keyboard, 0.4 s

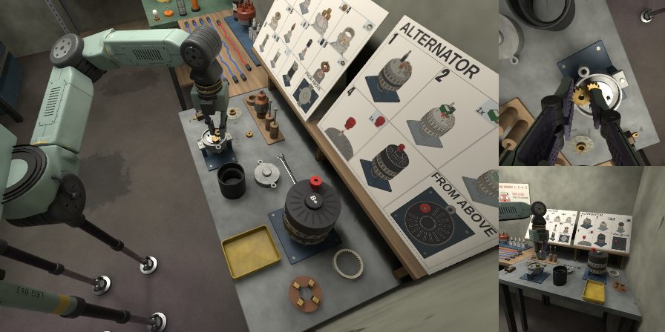R -111 541 504, 0 100 -1, -99 0 11, 19. Base. Camera 679, -3 82 57, 100 4 0

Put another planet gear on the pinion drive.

> a10 f22 w36 e1 x8
